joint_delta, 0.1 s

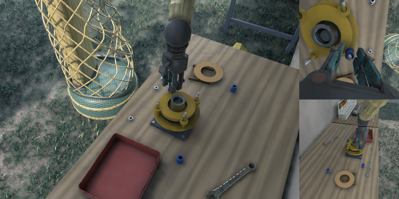R joints 107 1 -52 101 -103 50 43, 595 -640 133, -1 0 -100, -72 70 0, 36. Torso joints 769. Camera 627 -1288 815, -12 63 -77, 98 18 0

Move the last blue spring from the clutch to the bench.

R498501502500503498497500
